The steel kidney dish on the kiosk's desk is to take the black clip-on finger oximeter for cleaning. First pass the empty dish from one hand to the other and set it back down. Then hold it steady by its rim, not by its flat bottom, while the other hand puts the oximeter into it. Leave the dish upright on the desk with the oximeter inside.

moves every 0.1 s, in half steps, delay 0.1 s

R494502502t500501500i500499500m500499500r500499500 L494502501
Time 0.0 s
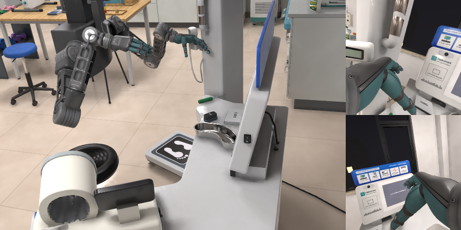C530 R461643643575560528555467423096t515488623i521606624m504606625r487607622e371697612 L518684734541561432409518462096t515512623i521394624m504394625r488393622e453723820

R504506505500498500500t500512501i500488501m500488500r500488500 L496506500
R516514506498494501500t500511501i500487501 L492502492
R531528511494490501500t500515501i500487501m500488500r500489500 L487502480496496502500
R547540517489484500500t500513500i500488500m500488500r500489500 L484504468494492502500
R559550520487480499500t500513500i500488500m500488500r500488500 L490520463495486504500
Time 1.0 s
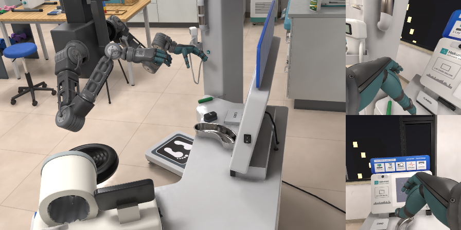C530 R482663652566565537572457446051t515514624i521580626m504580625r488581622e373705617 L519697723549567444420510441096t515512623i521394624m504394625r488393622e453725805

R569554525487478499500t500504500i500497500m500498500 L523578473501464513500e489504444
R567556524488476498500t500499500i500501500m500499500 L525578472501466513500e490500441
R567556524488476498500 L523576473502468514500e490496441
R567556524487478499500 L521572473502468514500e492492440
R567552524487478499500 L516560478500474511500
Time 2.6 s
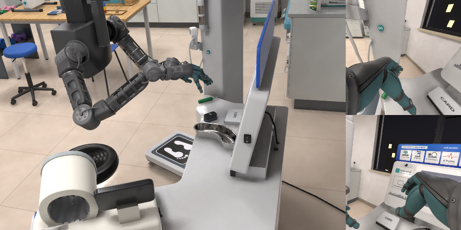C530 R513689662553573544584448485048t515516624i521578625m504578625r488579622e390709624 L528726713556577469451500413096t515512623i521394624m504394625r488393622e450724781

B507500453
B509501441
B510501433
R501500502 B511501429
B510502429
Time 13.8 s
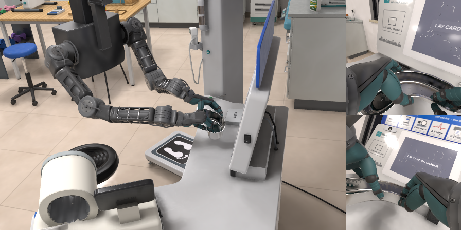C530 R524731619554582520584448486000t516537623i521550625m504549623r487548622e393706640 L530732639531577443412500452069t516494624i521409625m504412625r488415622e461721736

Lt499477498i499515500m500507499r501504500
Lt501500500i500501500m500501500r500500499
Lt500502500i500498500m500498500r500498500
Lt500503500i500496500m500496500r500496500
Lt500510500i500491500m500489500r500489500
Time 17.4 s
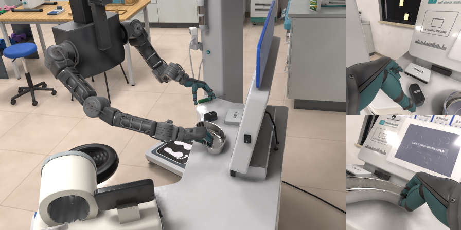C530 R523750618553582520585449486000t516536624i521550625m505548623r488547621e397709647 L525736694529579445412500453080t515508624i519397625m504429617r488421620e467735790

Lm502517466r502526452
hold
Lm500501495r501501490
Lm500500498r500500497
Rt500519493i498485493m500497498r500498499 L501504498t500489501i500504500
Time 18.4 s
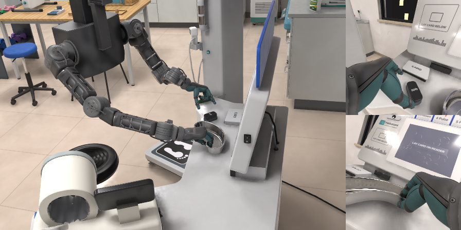C530 R523750619553582520585449486004t516532624i521552626m505551623r488551621e397709647 L527742690529579445412500453055t515501624i515407627m506456574r490460566e467736787

R497494500t499497501i500509500 L514540472t500489501i500503501m500500499r500500499
Rt499501500r500504500 L510532477t500499500i500496498m501500500r501500500e505498486
Rt500503500m499502500 L509522484t500501500m500500501r501500500
L506514490i500497498m500500501r500500501
L502508494t500498500i500501500r499500500
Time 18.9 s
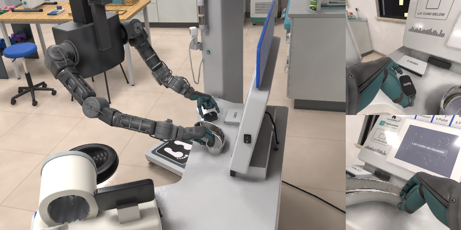C530 R523749619553582520585449486018t515530624i521563626m504562625r488563622e396709646 L530751683528579446412500453053t515499625i515404626m506456575r491460566e467735782

Lt501483500i501516502m500500497r499500498
Lt500501500i500502500m500500499r500500499
Lr500500501
L502500501t499511499i499493498m500500501r500500501
Lt500505499i500497499m500500501
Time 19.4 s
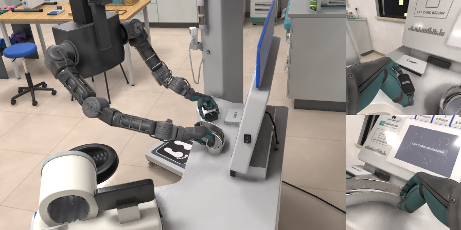C530 R523749619553582520585449486017t515531624i521563626m504563625r488563622e396709646 L530752683528579446412500453051t515498625i515408626m506456573r490460566e467736782

Lt500501500
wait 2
Rt500504500i500494499m500496500r500495500 Lt500488500i500513500
Lt500489500
Rt500504500i500494499m500496500r500495500 Lt500490499i500506500
Rt500504500i500496500m500496500r500495500 Lt500499500i500504500
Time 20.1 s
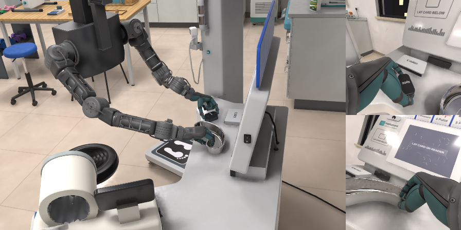C530 R523749619553582520585449486012t515533624i521559625m504560625r488560622e396709646 L530752683528579446412500453042t515493625i515415625m506456574r490460566e467736782

Rt500504500m500496500r500495500 Lt501489500i501514500m500500498r500500498
Rt500504500i500497500m500496500r500495500 Lt501480499i502525498m500500497r500500497
Rt500505500i500496500m500496500r500495500 Lt501474497i502526496m500500497
Rt499500500i500497500m500496500 Lt501472496i502526495m500500497r500500497
Rt500505498i500498499m501500500r500497500 Lm500500497r500500497
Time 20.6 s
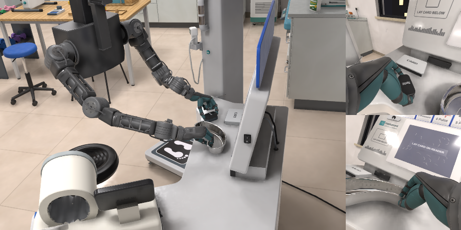C530 R523749619553582520585449486003t515537625i521555625m504554625r488553622e396709646 L530752683528579446412500453041t515493625i515418626m506456572r490460563e467736782

Rt501515495i499494497m501498499r500497499 Lt502472496m500500497
Rt503525490i499489495m501496497r501496498 Lm500500497r500499497
Rt503526489i499487494m500495497r501495498
Ri499486494m500494497r501494497 L500496500i502527495m500500497r500499497
Rt502524489m500495498r501495498 L502488501
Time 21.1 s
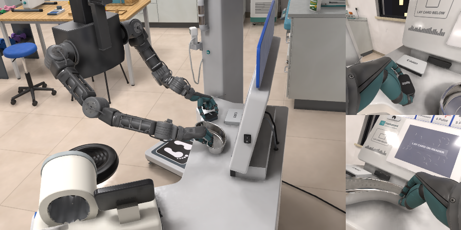C530 R523750619553582520585449486000t516539624i522554625m505552624r488552622e396709646 L530752683528579446412500453040t515492624i515417625m506456567r490459559e467736782

L505476494503502500500m500500497r500499498
L512462484506506500500
L518452471513512501500
L526450456520518502500m500499499r500499499
L526452446524522503500
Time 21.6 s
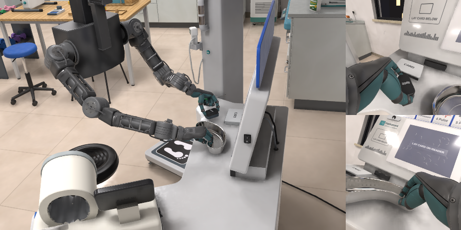C530 R523750619553582520585449486000t516540624i522554625m504552624r488551622e396709646 L532744680526582449410502457040t515492624i514417625m506456564r490458557e471733777

L520456443524526503500
L511462445523528504500
L505468449522530506500t501474497e537458452
L501474453520530507500
L500478457517532507500
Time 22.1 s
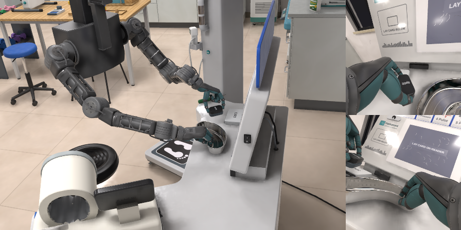C530 R523750619553582520585449486000t516540624i522554625m504552624r488551622e396709646 L536734666512592463402505481041t515492624i514417625m506455563r490457556e481723762

L496482459515534508500t501473496
L492486461512534508500
L491490462510534506500
L491492465508536507500
L490496469505536507500
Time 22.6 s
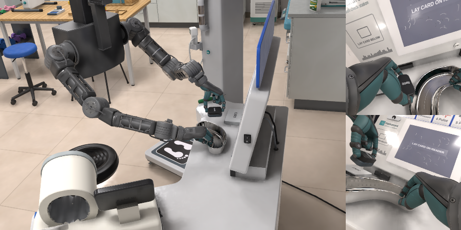C530 R523750619553582520585449486000t516540624i522554625m504552624r488551622e396709646 L534730656496597475401499512041t515492624i514417625m506455563r490457556e486715753

L490498472505536507500t500474497i504526496
L490502472503536505500
L491504474499536504500
L493510478496536505500
L493510481495536503500t502473496
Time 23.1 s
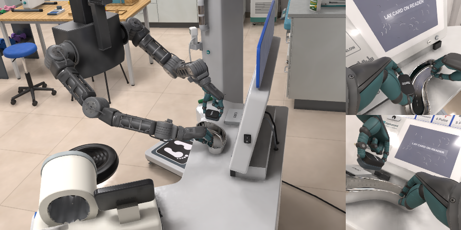C530 R523750619553582520585449486000t516540624i522554625m504552624r488551622e396709646 L531730648483597482411493545041t514492624i516417625m506455563r490457556e488711750

Rt501523490i498485494 L495512482492536503500
L498516485490536502500
L501518487489534501500
L502520489489532501500
L502518491489526501500t503474497
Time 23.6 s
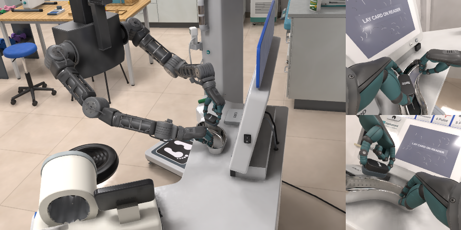C530 R523749619553582520585449486000t516539624i521554625m504552624r488551622e396709646 L529734644475595483431495572041t514492624i516417625m506455563r490457556e489710750

L501512493490518499500
L500508497494510500500
L501502498497504500500t503475497i502525496
hold
hold
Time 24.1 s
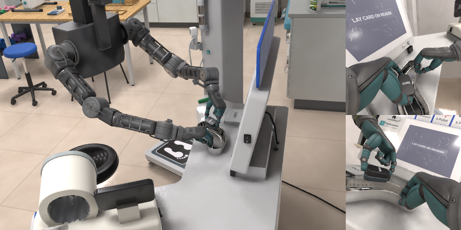C530 R523750619553582520585449486000t516539624i521554625m504552624r488550622e396709646 L530737642472594480442500582041t514492624i516417625m506455563r490457556e489710750

hold
L500508497500502500500
L501518496502504501500
L502528494502506501500
L504536493500506500500
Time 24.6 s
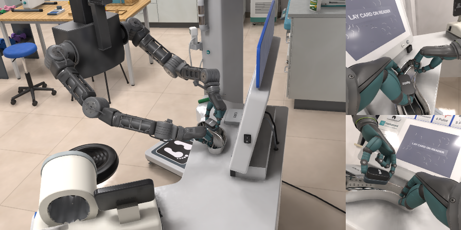C530 R523750619553582520585449486000t516539624i521554625m504551624r488550622e396709646 L530739641471594481444500583041t515492624i516417625m506455563r490457556e488710750

Rt500523490i499484493m500496498 L501540496
L498536499
L498528499
L501522498
L501514498
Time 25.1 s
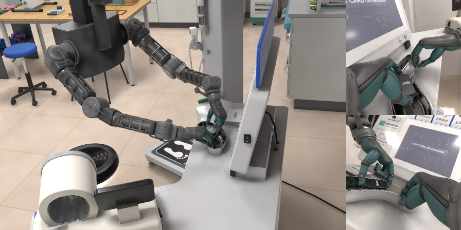C530 R523750619553582520585449486000t516539624i521554625m504551624r488550622e396709646 L530748641471594482446500584041t515492624i516417625m506455563r490457556e487711748

L500508500
Lt503473497i501525496
hold
hold
Lt500486499i501513499
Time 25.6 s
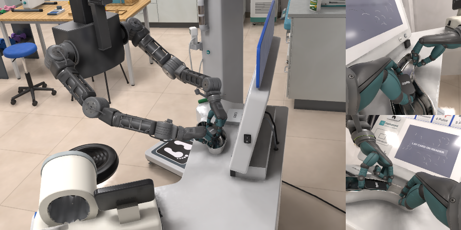C530 R523750619553582520585449486000t516539624i521554625m504551624r488550622e396709646 L530750640471594481446500584041t516492624i515417625m506455563r490457556e487711748

Lt499500500i501500500
Lt499502500i501498500
Lt500504500i501496500
Lt499506500i500493500m500501503r500501502
Lm500500506r500502506
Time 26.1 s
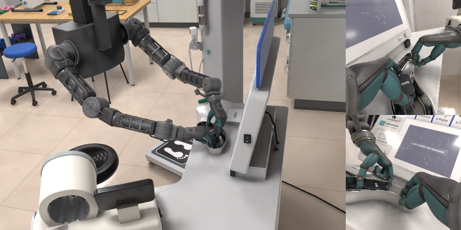C530 R523750619553582520585449486000t516539624i521554625m504551624r488551622e396709646 L530750641471594482446500584046t516495624i516414625m506455563r490457556e486711748

Lt499501500m500500506r500503507
Lm500500506r500502506
Li499500500m500501505r500501505
L500500500m500501504
hold
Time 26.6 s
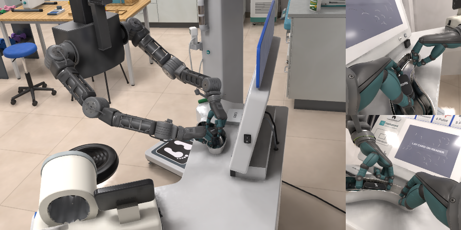C530 R523750619553582520585449486000t516539624i521554625m504551624r488550622e396709646 L530750641471594482446500584050t515498624i515409625m506456572r490460565e486711748

hold
Rt500512496i499492497m500498499r500498499 L502494501m500500501
Rt500499500i500499500m500499500r500499500 L502488501
Rt500498500i500502500m500502500r500502500 L504474501
R500498500t500496500i500504500m500505500r500505500 L503462503
R498494499t500491499i500511500m500512500r499516500 L502450507499496502500
